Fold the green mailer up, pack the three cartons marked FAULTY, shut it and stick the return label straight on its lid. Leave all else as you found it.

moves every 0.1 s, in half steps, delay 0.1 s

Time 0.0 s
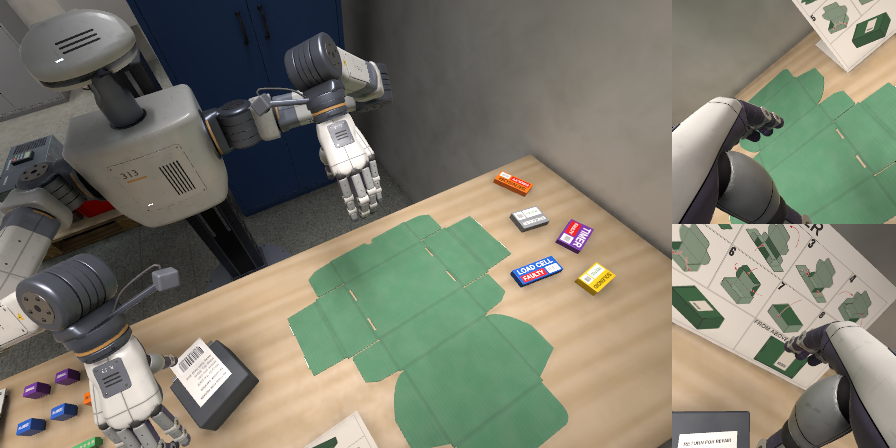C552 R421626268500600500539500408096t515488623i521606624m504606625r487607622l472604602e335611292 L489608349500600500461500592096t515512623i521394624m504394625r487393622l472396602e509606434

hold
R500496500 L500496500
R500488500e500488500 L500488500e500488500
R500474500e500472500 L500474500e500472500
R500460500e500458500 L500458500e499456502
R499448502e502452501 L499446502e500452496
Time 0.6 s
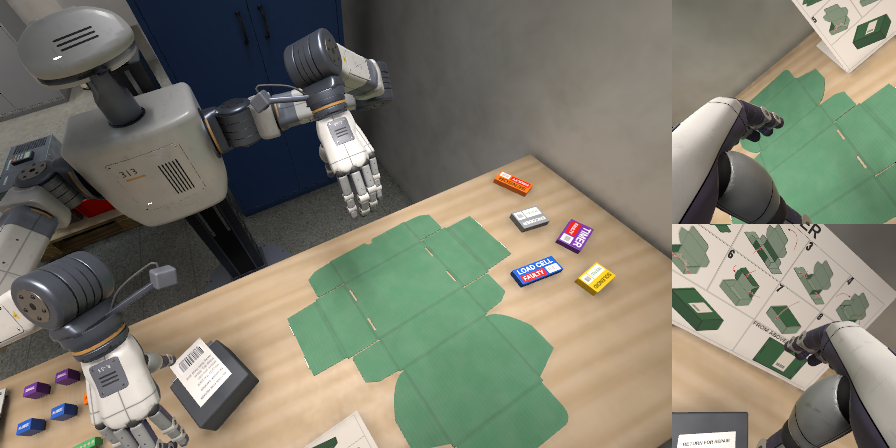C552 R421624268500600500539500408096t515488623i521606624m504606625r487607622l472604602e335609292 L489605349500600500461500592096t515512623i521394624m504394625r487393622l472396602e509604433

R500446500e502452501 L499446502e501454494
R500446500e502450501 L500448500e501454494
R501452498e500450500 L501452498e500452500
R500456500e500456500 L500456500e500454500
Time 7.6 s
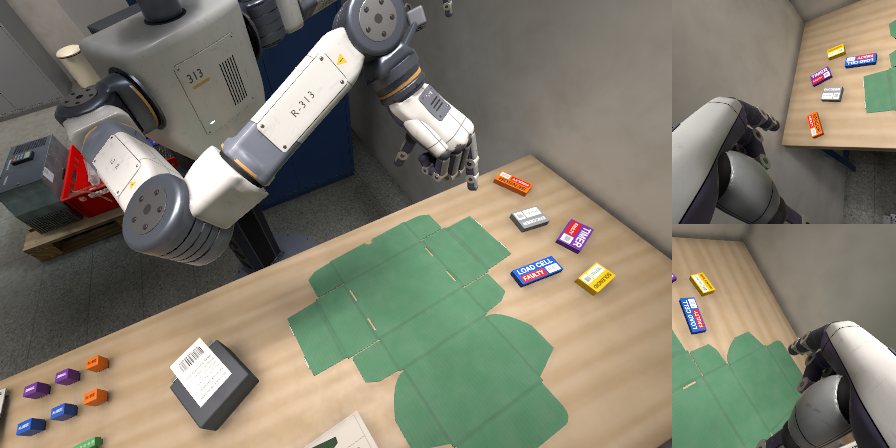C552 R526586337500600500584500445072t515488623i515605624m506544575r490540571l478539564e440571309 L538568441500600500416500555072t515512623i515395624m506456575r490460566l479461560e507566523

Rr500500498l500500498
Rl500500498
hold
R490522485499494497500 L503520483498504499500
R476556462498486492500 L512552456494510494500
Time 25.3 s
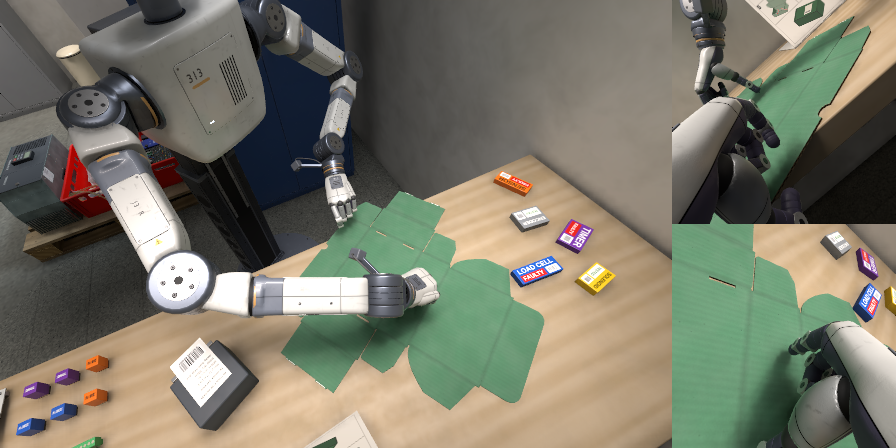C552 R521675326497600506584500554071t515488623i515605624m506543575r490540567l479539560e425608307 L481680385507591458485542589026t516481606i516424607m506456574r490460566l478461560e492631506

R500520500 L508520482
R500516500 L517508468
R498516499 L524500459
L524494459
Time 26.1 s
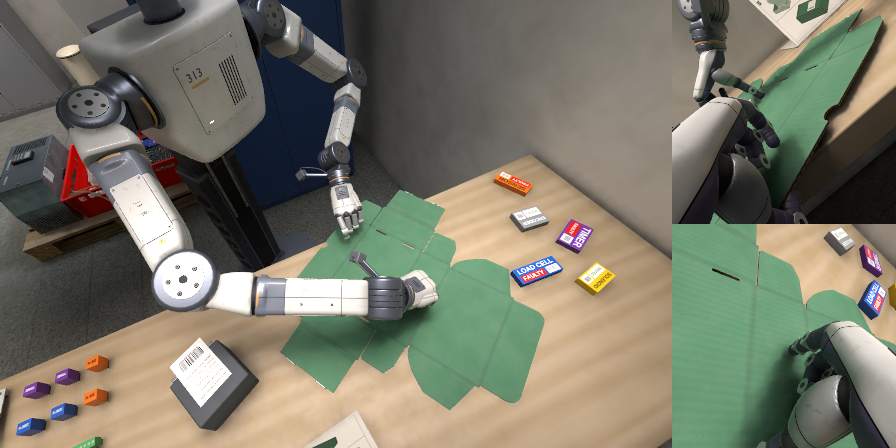C552 R521678326497600506584500554073t515486623i515605624m506543575r490540567l479539560e426609308 L485678376507591458485542589026t516482606i516424607m506456574r490460566l478461560e496632498

Rt500503501 L527392481
L534394474
L544398468
Rt499504501 L552404463
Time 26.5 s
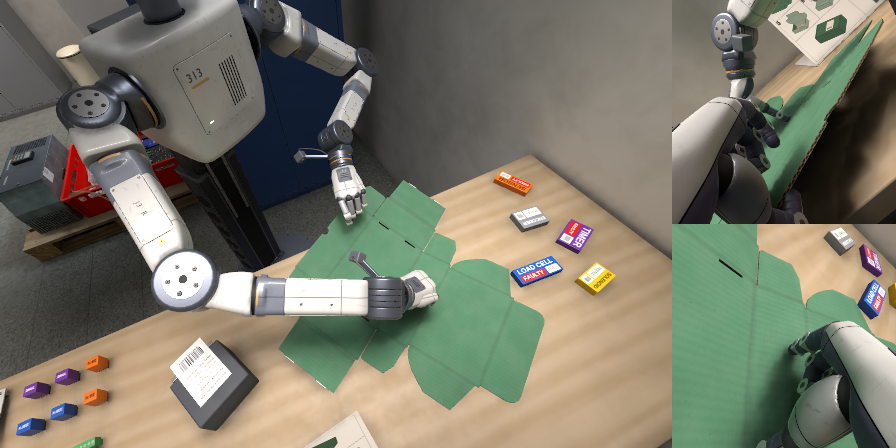C552 R521678326497600505584500554073t515487623i515605624m506543575r490540567l479539560e426609308 L489659373507591458485543589027t516482607i516424607m506456574r490460566l478461560e506624495

L559412458
L564414454e553436457
Rt500504501 L572422449
R498516499502500501500 L572434449
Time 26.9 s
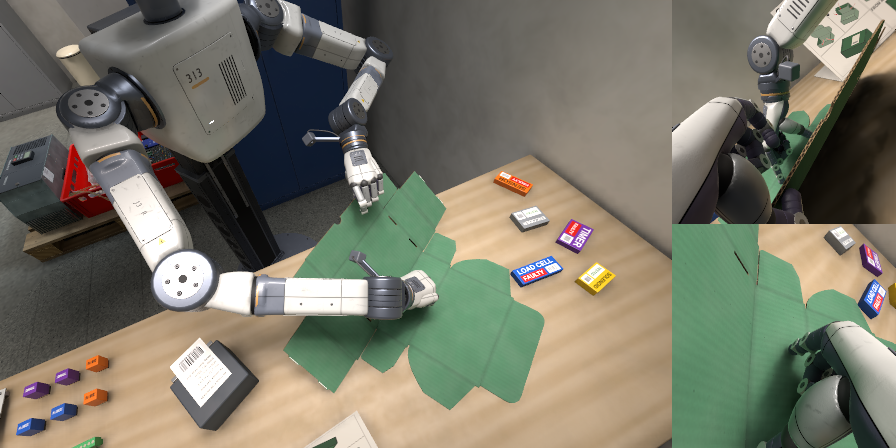C552 R521678326497600505584500554072t515487623i515606624m506543575r490540567l479539560e426609308 L499641366508591458485542589027t516482607i516424607m506456574r490460566l478461560e516614487

L552458463
Ri500501499 L524482484
R497516501t500505501
L496506502
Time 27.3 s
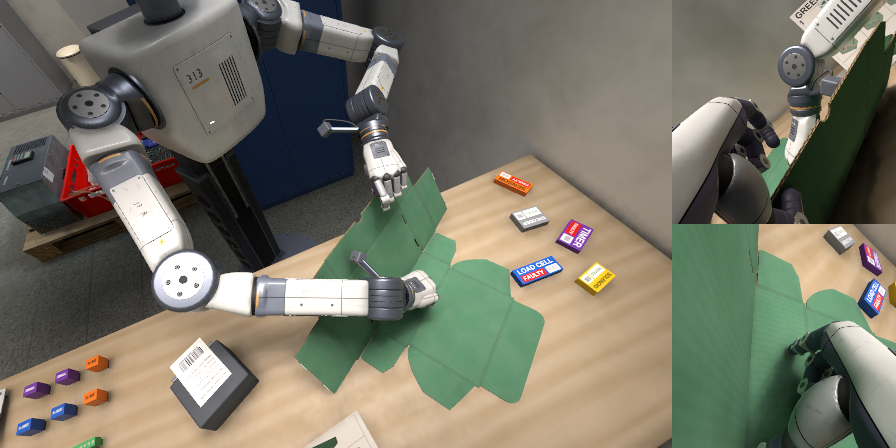C552 R521678326496600506584500554072t515487623i515605624m506543575r490540567l479539560e426609308 L508632359507591458485542589027t516482607i516424607m506456574r490460566l478461560e521606482

L472532520
L443560541
Rt500505501 L427584552
Ri500503499 L431590550
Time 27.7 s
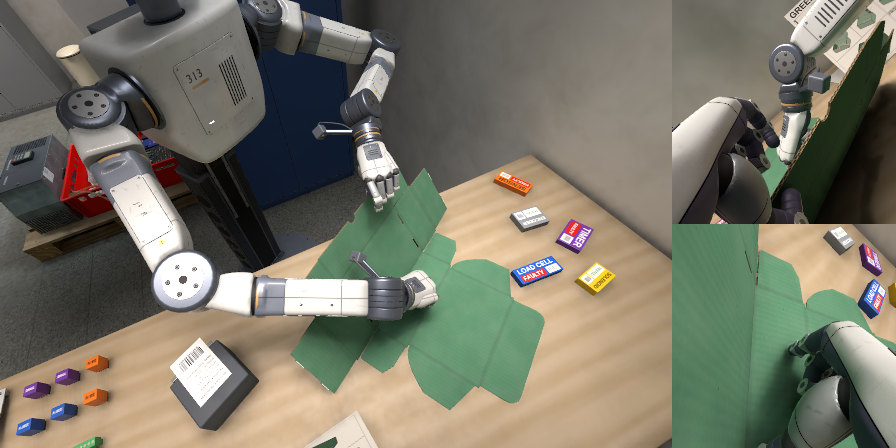C552 R521678326496600506584500554072t515487622i515605624m506543575r490540567l479539560e426609308 L503637363507591458485542589026t516482606i516424607m506456574r490460566l478461560e519610485

L443588541
L457578530
L475550518
Ri501501500 L491522507
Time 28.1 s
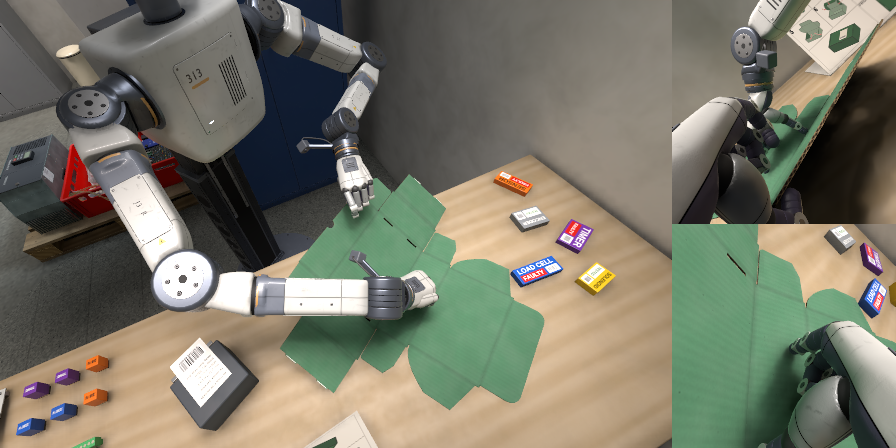C552 R521678326496600506584500554072t515488623i515607623m506543575r490540567l479539560e426609308 L491653372508590458485543589026t516482606i516424607m506456574r490460566l478461560e509621493

hold
L502502497
Ri501500500
Ri500499500
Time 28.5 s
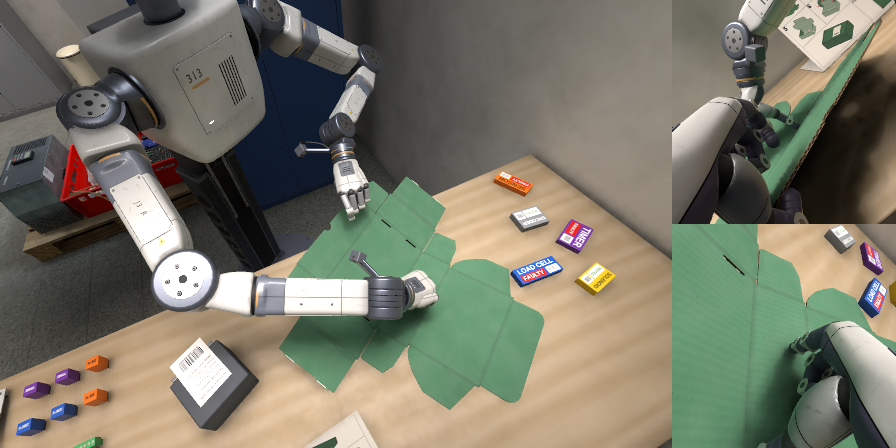C552 R521678325496600505584501554072t515488623i516607623m506543575r490540567l479539560e426609308 L490655373508591458485543589026t516482606i516424607m506456574r490460566l478461560e508623494

hold
hold
R493490500 L495526504
R485464503501496498500 L487552511e478516513
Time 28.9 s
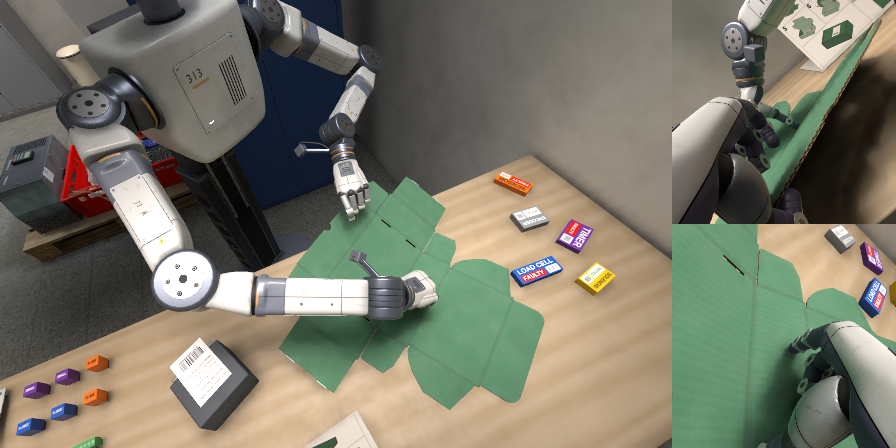C552 R521678325496600505584501554072t515488623i516607623m506543575r490540567l479539560e426609308 L489655373508591458485542589026t516482606i516424607m506456574r490460566l478461560e508623494

R474448505501494498500i500498500 L479572516
R462448513499490497500t500498500i499499500 L479570516
R445468519498488499500t500496500 L481570512
R437482524498484499500e448488470 L489564507
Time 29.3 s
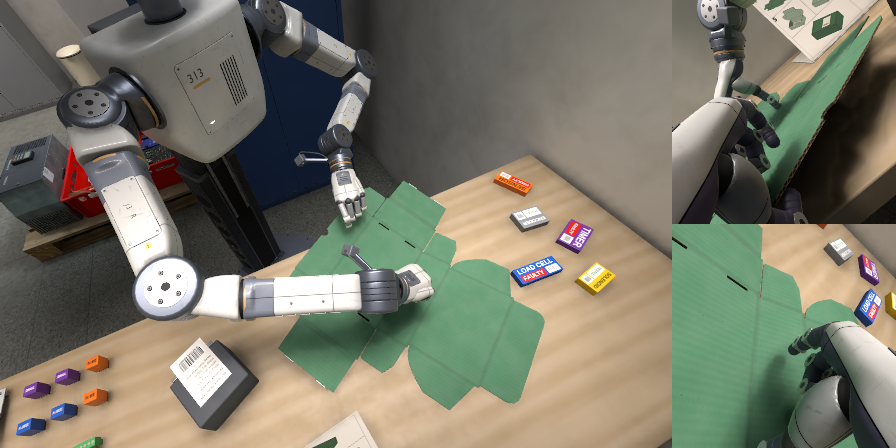C552 R517670327496600505582500557068t515491623i515605623m506543575r490540567l479539560e421606303 L486667375507591458485542589026t516482606i516424607m506456574r490460566l478461560e503627496

R436498522498480499500i500500501e452492474 L496550502
R441508521498478499500 L501532498
R452524514500476500500
R465538507500474500500
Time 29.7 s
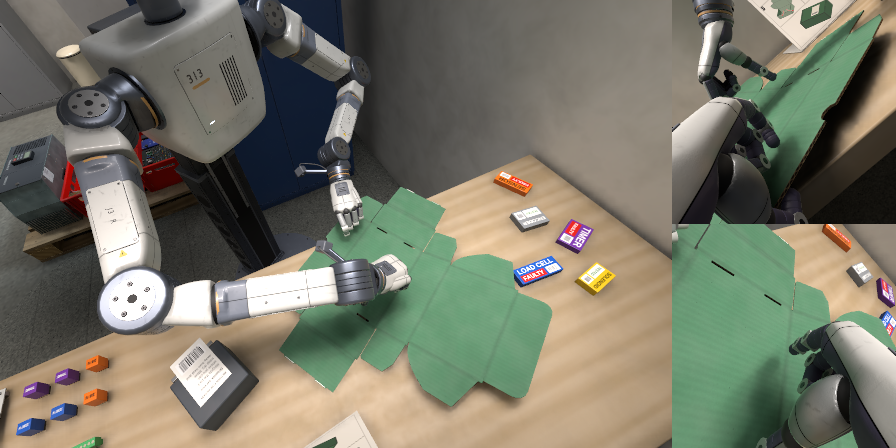C552 R505669331497600503575500566072t515488623i515606624m506543575r490540567l479539560e412604298 L485676376507591458485542589026t516482606i516424607m506456574r490460566l478461560e498631497

R481544501502480501500 L502500501
R493540500
R500538500
R502532501
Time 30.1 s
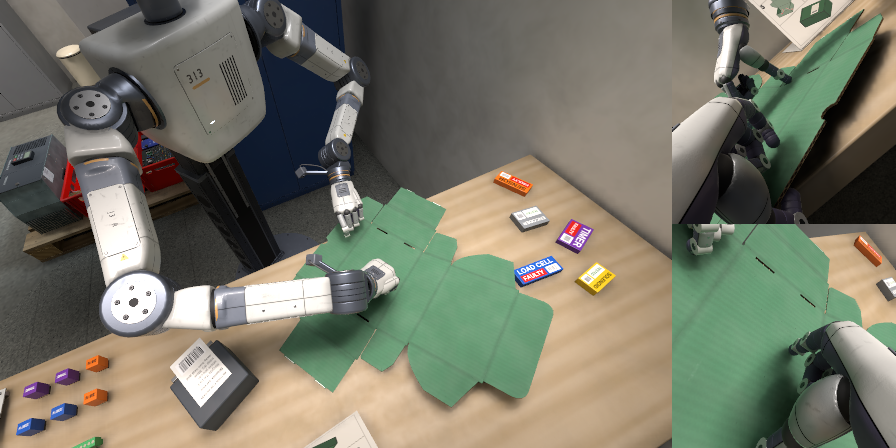C552 R500676331497600503566500575072t515488623i515605624m506543575r490540567l479539560e410608299 L485677376507591458485542589026t516482606i516424607m506456574r490460566l478461560e498631497

R498526499
R498524499i500501500
Rt499503501
Rt499504501
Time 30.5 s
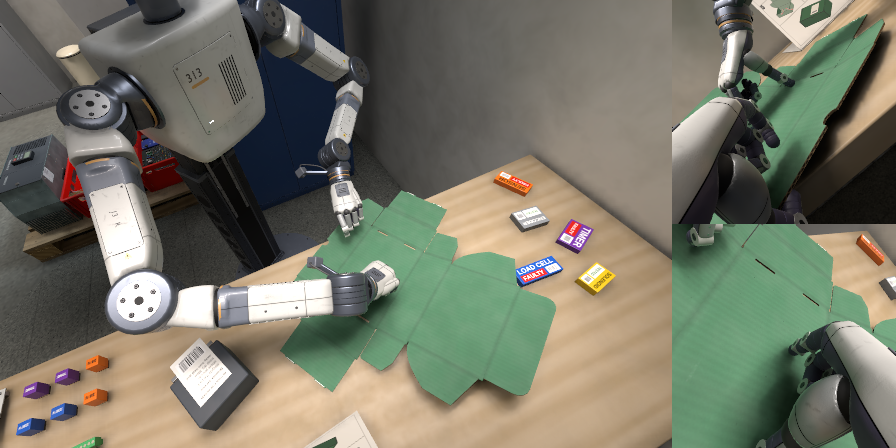C552 R501678332497600503566499575074t516485622i515605624m506543575r490540567l479539560e411610300 L485677376508590458485543589027t516482607i516424607m506456574r490460566l478461560e497632497

R497520498 L501498498
Rt498505501i500502499 L510486494502496501500
Rt498505502 L528462488502490501500
Rt498506502 L544444480500484500500t501499498
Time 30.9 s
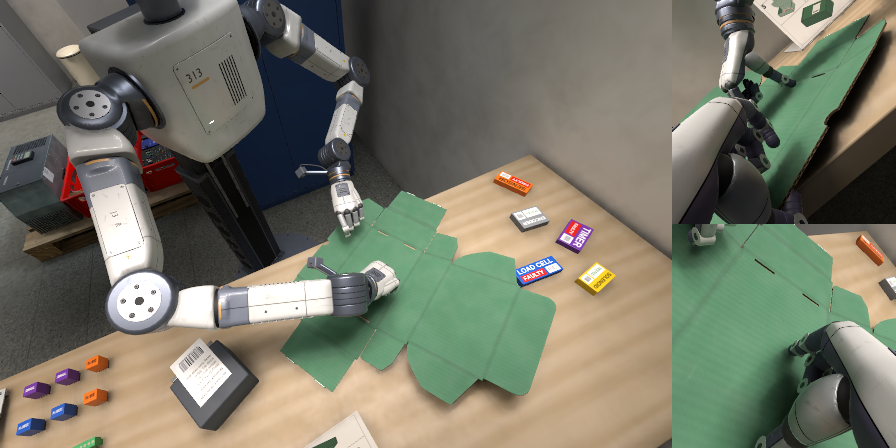C552 R501678332498600503566499575073t516486622i515604624m506543575r490540567l479539560e411610300 L486676375508591458483542589027t516483607i516424607m506456574r490460566l478461560e498632497

R497522498499500502500i501503499 L554440471500482500500t500498498
Rt498507501 L560450461500482500500
L564464454502484501500
Rt498507502i503502500 L569484450508484502500t499498498e533490443
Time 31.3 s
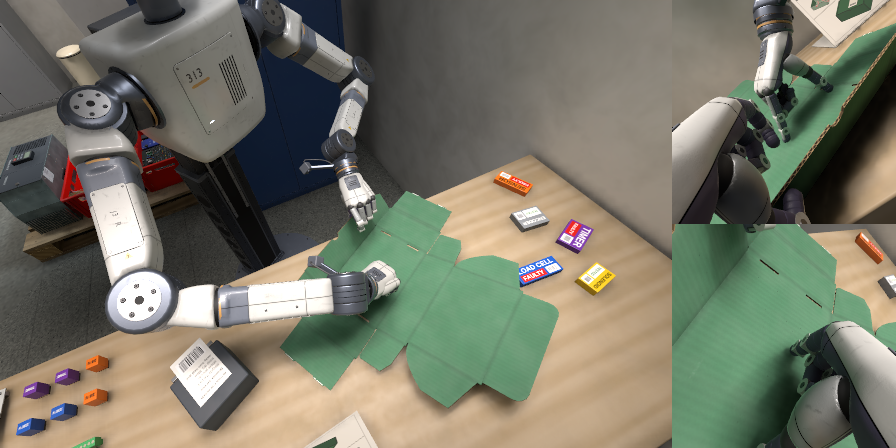C552 R501678332497600502566500575073t516486622i513606623m506543575r490540567l479539560e411609300 L495666371512590459473543586027t518483607i516424607m506456574r490460566l478461560e501630494

Ri503501500 L572502449519484507500t499498498
Ri503500500 L564518454527484509500
L550526462527488509500
Rt502506502i503497501 L531526474521492508500t499499499
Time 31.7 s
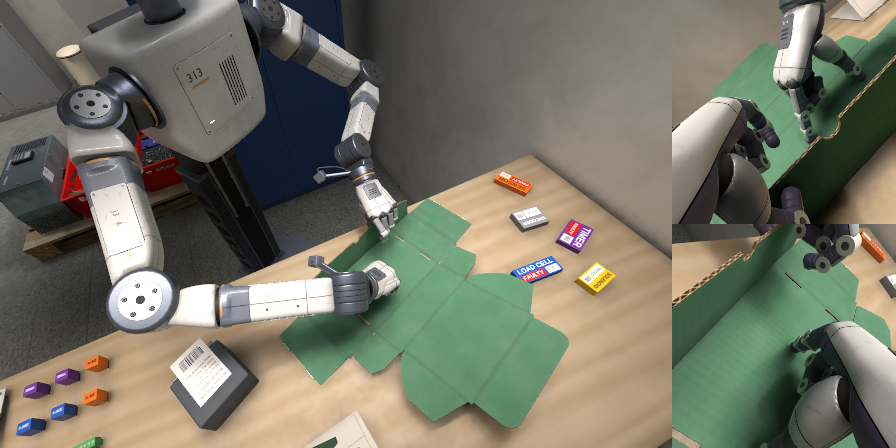C552 R501678332497600502566501575074t512487622i515609622m506543575r490540567l479539560e411609300 L507666363512595471463531587026t517481606i516424607m506456574r490460566l478461560e508628482

Rt503506502 L519518488
Ri502496502
Rt505506502i502496502 L506504497t499500500
Ri502495502 Lt498500500
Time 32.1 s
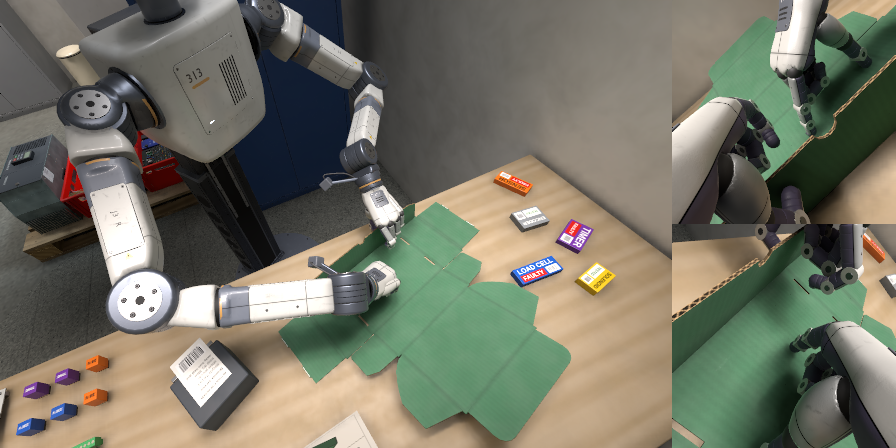C552 R501678332497600502566500575074t512487622i516608622m506543575r490540567l479539560e411609300 L509669361510597477460525588025t518481606i516424607m506456574r490460566l478461560e510627476

Rt506507503i502495502
Ri502495502 Lt498500500
Rt506507503i501494502
Rt507507503
Ri501494502
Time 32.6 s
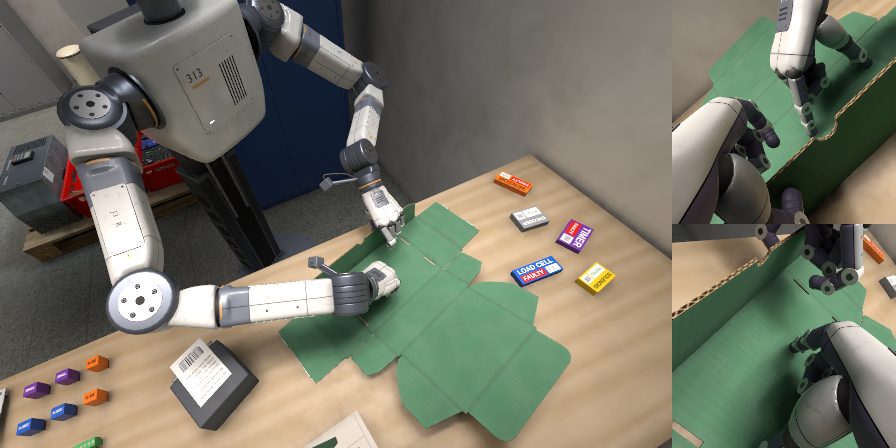C552 R501678332498600502566500575073t513487623i516607623m506543575r490540567l479539560e411609300 L510668361510597477460525588027t517482606i516424607m506456574r490460566l478461560e510627475

Ri501493502
Rt508508503i501491503
Ri501490503
Ri501489503
Rt508508503i501488503
Ri500487503
Ri500487503 Lt499498500
Rt508509503
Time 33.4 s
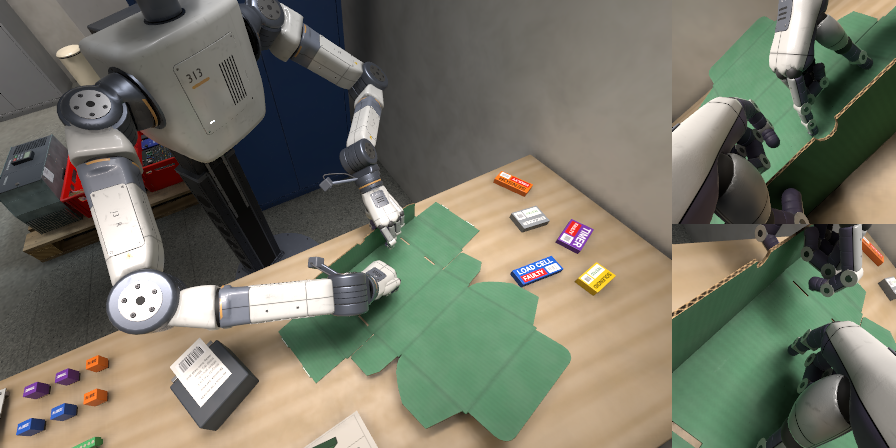C552 R501678332498600503565499576071t514487623i515604624m506543575r490540567l479539560e411610300 L510669361510597477460525588027t517482606i516424607m506456574r490460566l478461560e510627476

Ri501487503
Rt508509503 Lt498498499
Ri501488503
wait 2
Lt499498499
Lt500498500
hold
L491496511493504496500
L466480534476510490500
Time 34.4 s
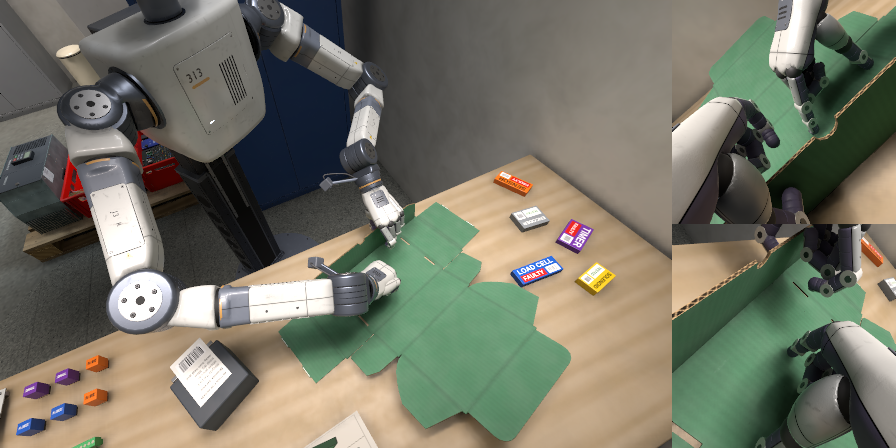C552 R501678332498600503565499576070t516488623i515602624m506543575r490540567l479539560e411610300 L510669361510597477460525588026t517482606i516424607m506456574r490460566l478461560e510627476

L451474559469516486500t499498499
L453486579476516490500
Rt506509502 L472502574489512496500
L485512556t499501500e490476564
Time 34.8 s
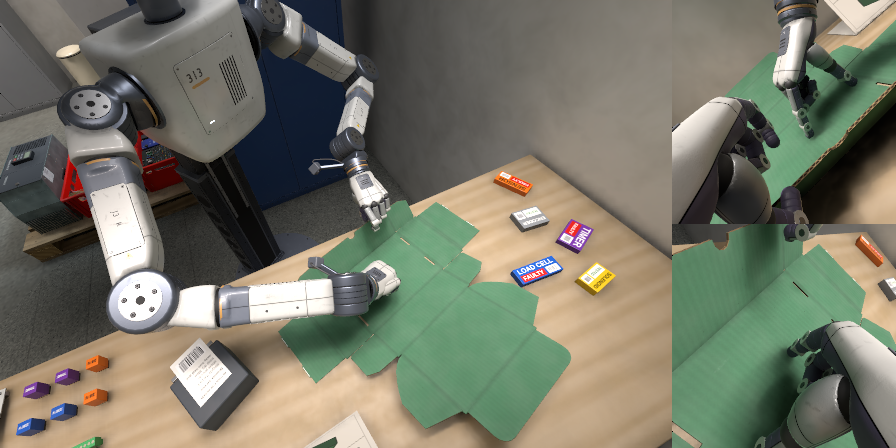C552 R501678332498600503565499576070t516488623i515602625m506543575r490540567l479539560e411610300 L502665372514591461471542586025t517480606i516424607m506456574r490460566l478461560e504628491

Rt505509502 L496510530499504502500e499482534
hold
hold
Rt504509503
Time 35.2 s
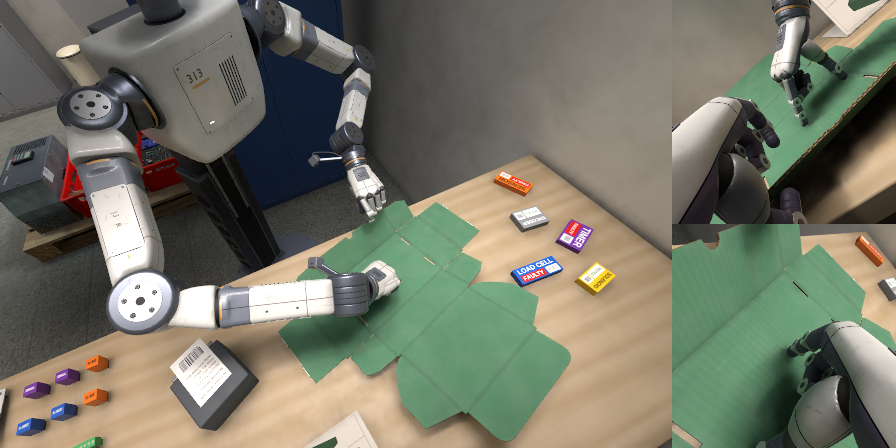C552 R501678332498600503565499576070t516488623i516602625m506543575r490540567l479539560e411610300 L500666378513591459473542586026t516481606i516424607m506456574r490460566l478461560e503625500

hold
hold
Ri500489502
L504502498
Rt503508502
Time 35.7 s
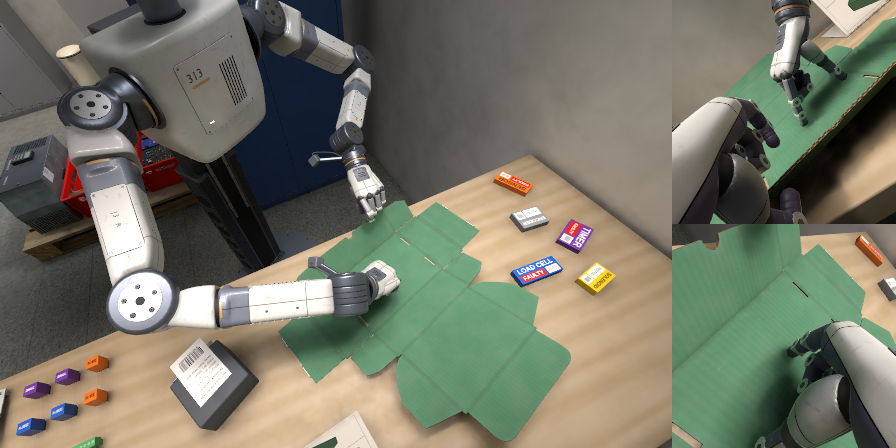C552 R501678332498600503566499575070t516488623i515602624m506543575r490540567l479539560e411610300 L500666378512591460473542586026t516481606i516424607m506456574r490460566l478461560e503625500

hold
L502502497
hold
Ri501489503
hold
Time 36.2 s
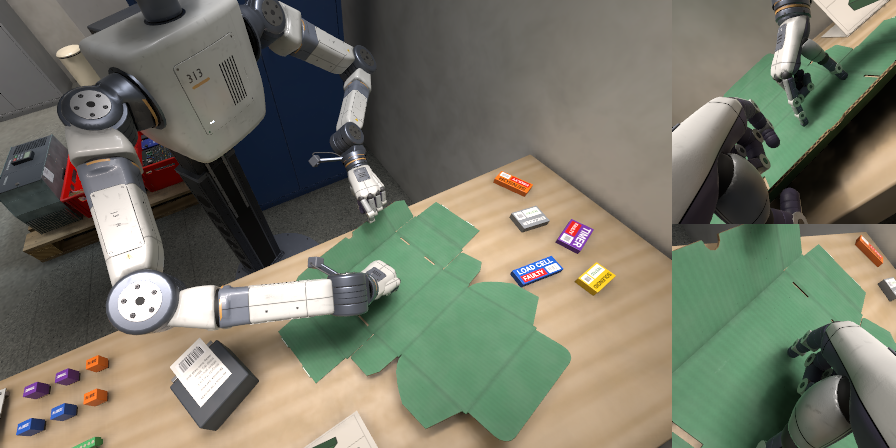C552 R501678332498600503566499576070t516488623i515602624m506543575r490540567l479539560e411610300 L501666378512591460473542586026t516481606i516424607m506456574r490460566l478461560e503625500

hold
hold
Rt503508502
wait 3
Rt502509502
hold
hold
Rt502508502
Rt502506501
Rt501505501
Rt501504500
hold
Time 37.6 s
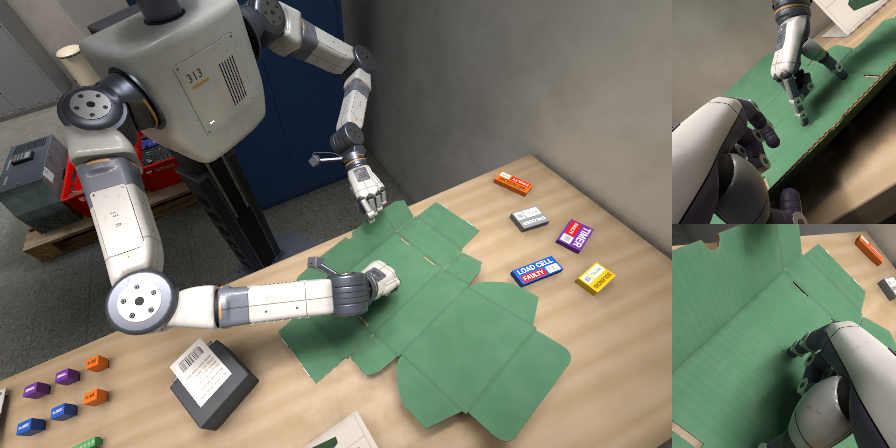C552 R501678332498600503566499575070t515488623i515602625m506543575r490540567l479539560e411610300 L501666378512591460473542586026t516481606i516424607m506456574r490460566l478461560e503625500

hold
Ri501489502
Rt502505502
hold
hold
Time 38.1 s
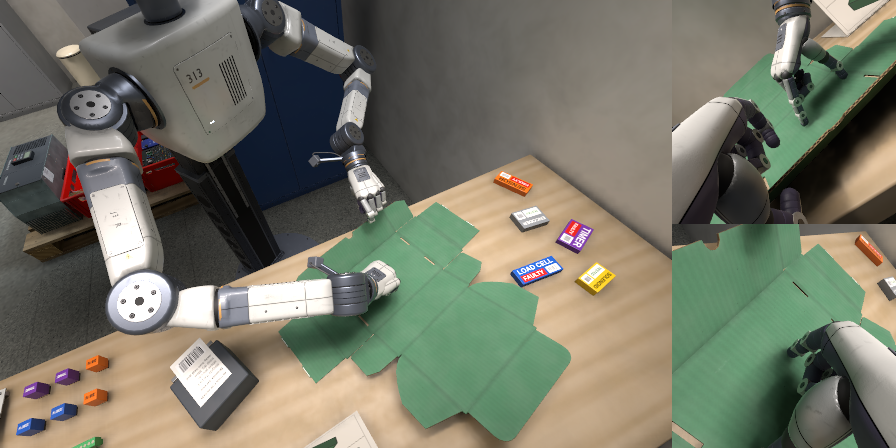C552 R501678332498600503566499575070t515487622i515602625m506543575r490540567l479539560e411610300 L501666378512591460473542586026t516481606i516424607m506456574r490460566l478461560e503625500

Rt501505501 L501502498
hold
hold
hold
Ri502489503
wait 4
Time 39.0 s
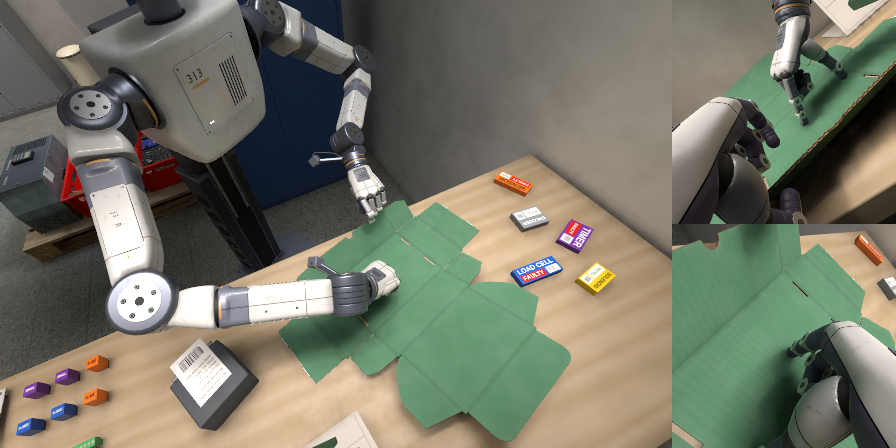C552 R501678332498600503566499575070t515488622i516602625m506543575r490540567l479539560e411610300 L501666378512591460473542586026t516481606i516424607m506456574r490460566l478461560e503625500

R494518499 L502504497500502500500
R494502499 L503514488500516500500
R497486498501502503500 L505526480500532500500
R510478494499514502500i501491502 L506532474500540500500
R526476492499528502500t500498500i500497500e504478493 L505532475500540500500
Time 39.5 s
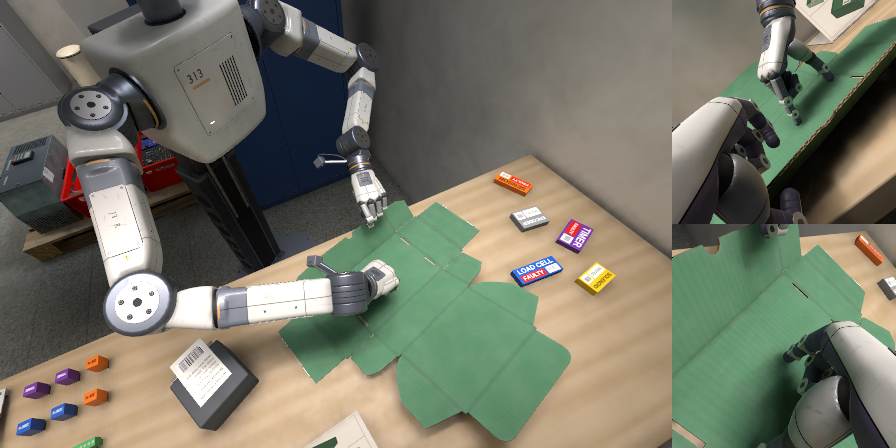C552 R501676332497600503567499575062t516491623i517593627m506543575r490540567l479539560e410609299 L501669375507591458484542589026t516481606i516424607m506456574r490460566l478461560e506623498

R534486494500538500500t499497500i499510498 L502524480500532500500
R535496495500538500500t499497500i499513497 L503516490500522500500
R524512498500526500500i499511497
R511522497i499505498 L501504498
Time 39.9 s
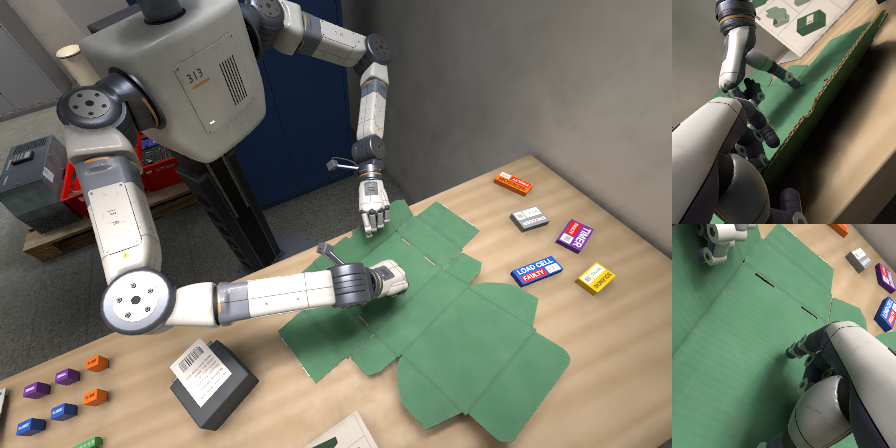C552 R507674331497600504582500557069t515488623i516602625m506543575r490540567l479539560e411607299 L501674372499591458501542591026t516481606i516424607m506456574r490460566l478461560e514615492

R501528498
R498530499
R500528500
R498532499i500505498
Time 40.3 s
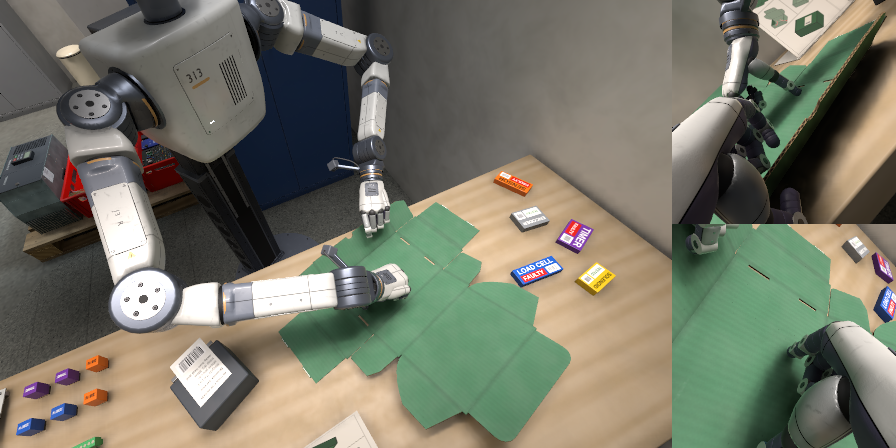C552 R508678330498600504583499555071t515487623i515602625m506543575r490540567l479539560e412608300 L501674372499591458502542591026t516481606i516424607m506456574r490460566l478461560e515614491

R498532499
Ri500506498
R497532498t500503501i500507497
Ri500508497 L504502498
Rt500504501i500508497
